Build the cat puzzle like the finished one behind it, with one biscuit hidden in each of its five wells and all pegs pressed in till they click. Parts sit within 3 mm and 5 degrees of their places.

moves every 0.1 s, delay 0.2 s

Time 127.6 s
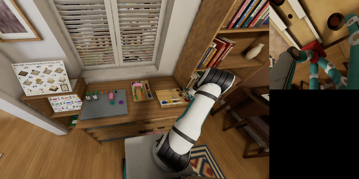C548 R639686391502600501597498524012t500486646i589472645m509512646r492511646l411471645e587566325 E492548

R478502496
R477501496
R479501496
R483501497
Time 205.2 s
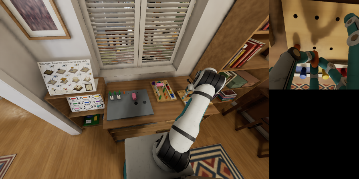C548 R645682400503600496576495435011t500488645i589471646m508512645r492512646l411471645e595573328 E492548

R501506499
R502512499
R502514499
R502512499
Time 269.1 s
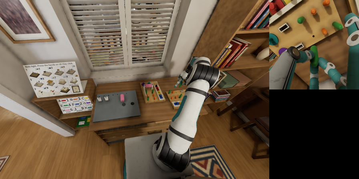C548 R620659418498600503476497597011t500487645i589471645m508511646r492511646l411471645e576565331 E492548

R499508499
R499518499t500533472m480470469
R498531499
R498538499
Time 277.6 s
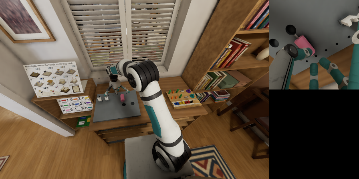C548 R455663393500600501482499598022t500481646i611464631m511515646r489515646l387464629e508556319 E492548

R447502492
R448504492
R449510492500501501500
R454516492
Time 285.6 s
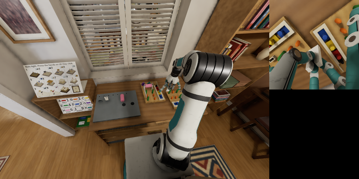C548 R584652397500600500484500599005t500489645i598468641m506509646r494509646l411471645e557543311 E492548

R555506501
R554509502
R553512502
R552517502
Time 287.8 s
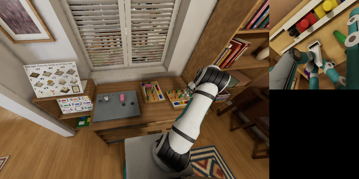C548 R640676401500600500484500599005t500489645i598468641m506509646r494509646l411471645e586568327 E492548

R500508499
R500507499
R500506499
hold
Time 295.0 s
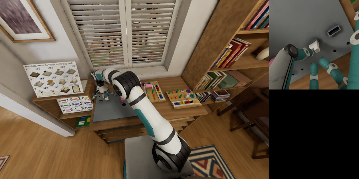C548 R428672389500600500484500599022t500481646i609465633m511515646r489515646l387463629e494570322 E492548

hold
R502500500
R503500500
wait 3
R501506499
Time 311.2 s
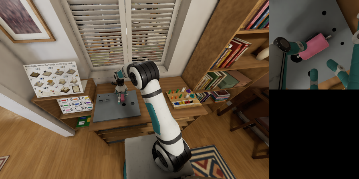C548 R469679396500600500599500517056t500464647i611464631m521529647r479529646l388464629e512558324 E492548

R501527499
R501523499
R501514499
R501507499
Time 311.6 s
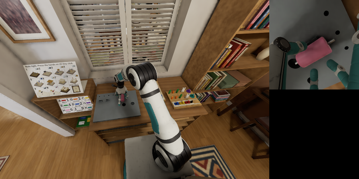C548 R469687396500600500599500517056t500464647i611464631m521529647r479529646l388464629e510562327 E492548

hold
hold
hold
Rt500504500m498497500r502498500
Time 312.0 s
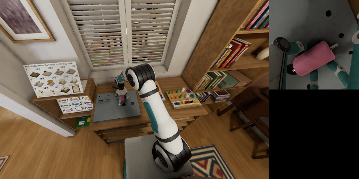C548 R469691395500600500599500517056t500464647i611464631m521529647r479529646l388464629e509564328 E492548

Rt500507500m496495500r504495500
Rt500510500m494492500r506493500
Rt500510500m493491500r506491500
Rt500501499m497496500r503495500
Rt500508495i500500499m497494496r503495497l502501502
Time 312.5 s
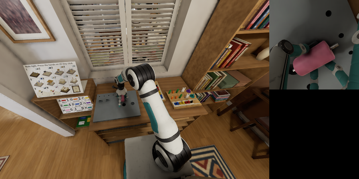C548 R469691395500600500599500517043t500471647i611464631m517524647r483524647l388464629e509564328 E492548

Rt500517490i497501502m493489492r507490493l505501504
Rt500523488i495502505m491486491r509486491l506502505
Rt500521489i495502504l506502505
Ri496501503m492485492l506502505
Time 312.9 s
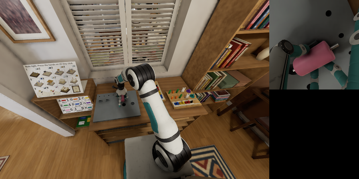C548 R469691395500600500599500517039t500472646i607465635m515523646r485523646l391464632e509564328 E492548

Ri496501503r507485492l506502505
Ri495502504l506502504
Ri496501503l506502504
R501495499i499500501l507502504
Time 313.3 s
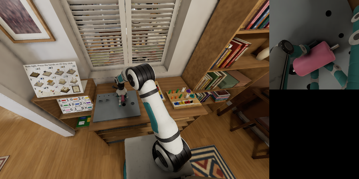C548 R469691395500600500599500517038t500473646i602467638m515522646r485523646l398467638e509564328 E492548

R501488499m493484492l507502504
R503476500l507502504
R506464500l506502503
R515456501
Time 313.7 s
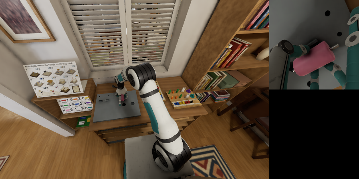C548 R469687395500600500599500517038t500473646i599468641m515522646r485523645l406469642e510563327 E492548

R525456501
R536462502m494484492r506484492
R544470503
R550479503
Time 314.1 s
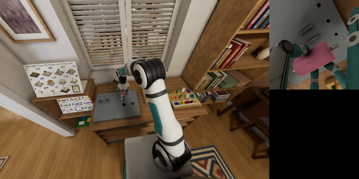C548 R477669396500600500599500517038t500473646i599468641m515522646r485522645l410471645e516554321 E492548

R552485503
R553490504
R554494504
R555497503r505484493
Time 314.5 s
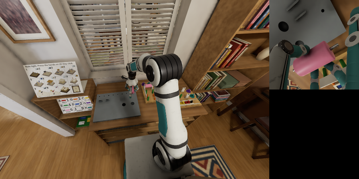C548 R498660398500600500599500517038t500473646i599468641m516522645r485522645l410471645e526547316 E492548

R555499503
R555500504499500499500
R555501504
R555501504m495483492r505483492
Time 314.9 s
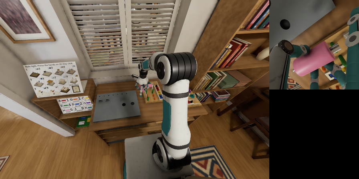C548 R521659400500600500599500517038t500473646i599468641m515522645r485522646l410471645e535544315 E492548

R555501503
R555501503500501500500
R554501503
R554501503
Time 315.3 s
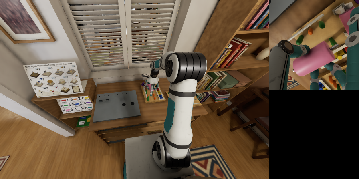C548 R544659403500600499599500517038t500473646i599468641m516522645r485522645l410471645e543545316 E492548

R554501504
R555501504500500499500
R555501504
R554501503m496483493r504483492
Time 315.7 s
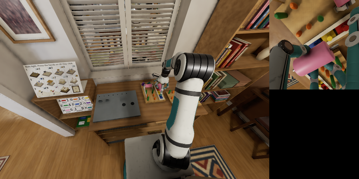C548 R568660405500600499599500516038t500473646i599468641m516522645r485522645l410471645e552546318 E492548

R554501503
R554501504
R554501503
R554501503499500499500
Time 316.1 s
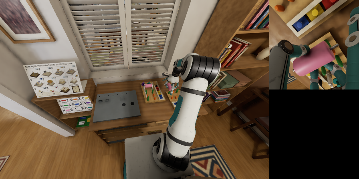C548 R591660407500600499599500516038t500472646i599468641m516522646r485522645l410471645e561550322 E492548

R554501503
R553502504
R553502503
R551507503r503483492
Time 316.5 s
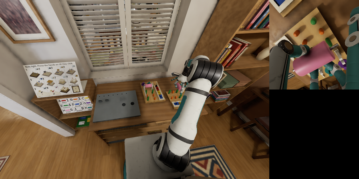C548 R614660409500600497599500516038t500472646i599468641m516522646r485522645l410471645e571558326 E492548

R548516503
R536523502
R519523500
R505516500
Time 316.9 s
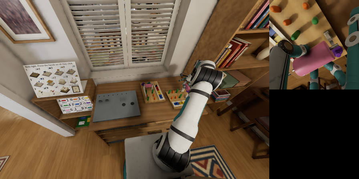C548 R636665411500600497599500516038t500472646i599468641m516521646r484522645l410471645e582569331 E492548

hold
R499501499m497483493r502483493
hold
hold
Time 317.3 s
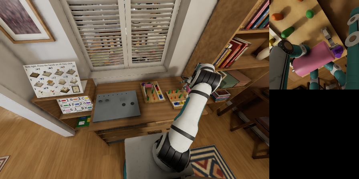C548 R639670411501600497599500516038t500472646i599468641m516521646r484522645l410471645e586575332 E492548

hold
hold
R497500498
hold
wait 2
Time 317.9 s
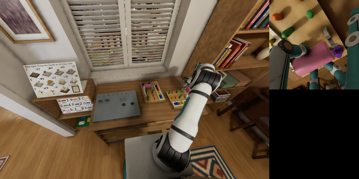C548 R638671411501600498599500516038t500472646i599468641m516521646r484521645l410471645e585574332 E492548

R500505500t500522489m498483493
R500511501501500500500
R500514500
R499514499
R499514499
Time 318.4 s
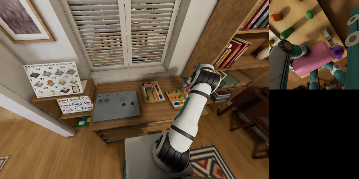C548 R638673412501600498599500516038t500472646i599468641m516521646r484521645l410471645e586575333 E492548

R499514499
R499513499
R499511499
hold
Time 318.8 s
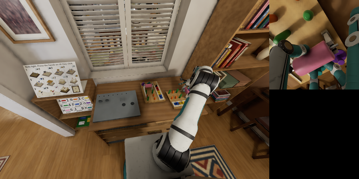C548 R638679412501600498599500516038t500472646i599468641m516521645r484521645l410471645e586578334 E492548

Rm499483493r501484493
R499501499
hold
Rt500517492m496490495r501488495
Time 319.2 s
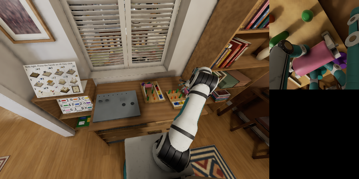C548 R638681412501600498599499516038t500472646i599468641m516521645r484521645l410471645e587579335 E492548

Rt500506498i501500500m500496499r500496499
Rt500499500m501500500r500500501
Rm501500500r499500500
Rt500499500m501500500r499500500
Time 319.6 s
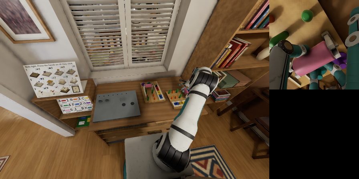C548 R638682412501600498599499516039t500472646i599468641m515522646r484522645l410471645e587579335 E492548

Ri499500501m501500500
Rt500497500i500500501m503502500r498502500
Rt500495500i504499497m505505500r496505500l492498496
Ri507498495m504505500r496505500l485495491
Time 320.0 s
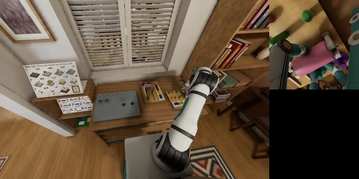C548 R638682412501600498599500516043t500469647i599468640m516523646r483523646l410471645e587579335 E492548

Ri509497493l484495490
Ri506498495m501502501r499502501l486495490
Ri504499497l491497493
Ri505498495l494498495
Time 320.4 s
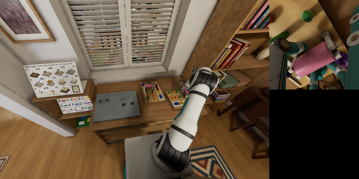C548 R638682412501600498599500516054t500465647i604466637m521528646r480528646l398467638e587579335 E492548

Ri506498494
Ri504499496
R500499499l499500499
R500491499
R499482498
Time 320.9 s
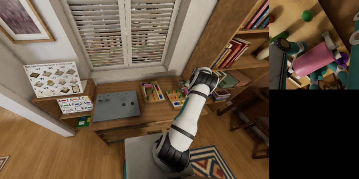C548 R638682412501600498599500516055t500465647i608465633m521529647r479529647l388463630e587579335 E492548

R495470497
R490462495l498499498
R481455493
R474453490501500501500
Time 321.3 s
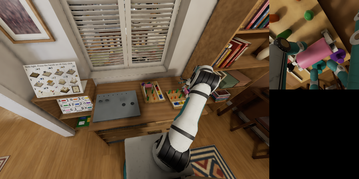C548 R638674411501600498599499516055t500465647i609465633m521529647r479529647l389464631e585575333 E492548

R469453488
R470457487
R475470490
R482484493500500500500
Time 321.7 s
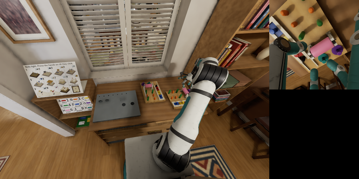C548 R628655408500600500599500516055t500464647i609465633m521529647r479529647l387463629e578560325 E492548

R491495496
hold
hold
hold
